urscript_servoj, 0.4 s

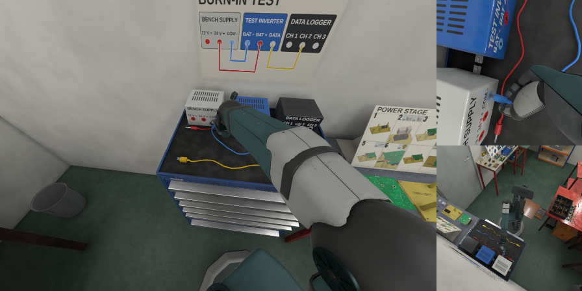R joints -73 23 87 37 143, 244 643 1003, -10 90 -42, 39 -35 -85, 7, tips 15 32 124, 16 64 126, 7 45 63. Torso joints 493. Base. Head 55 50. Camera -16 236 1440, 37 53 -77, 82 -57 0
servoj([-1.2800, 0.4071, 1.5249, 0.6495, 2.5045])
rq_move(236)
set_thumb([0.015, 0.032, 0.124])
set_index([0.016, 0.064, 0.126])
set_middle([0.007, 0.045, 0.063])
set_torso([0.493])
set_base([0.000, 0.000, 0.0000])
set_head([0.9602, 0.8713])

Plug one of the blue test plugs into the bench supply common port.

servoj([-1.2894, 0.3702, 1.5789, 0.6313, 2.5165])
rq_move(253)
set_thumb([0.015, 0.035, 0.125])
set_index([0.016, 0.058, 0.126])
set_middle([0.006, 0.044, 0.075])
set_base([0.000, 0.000, -0.0002])
set_head([0.9583, 0.8708])
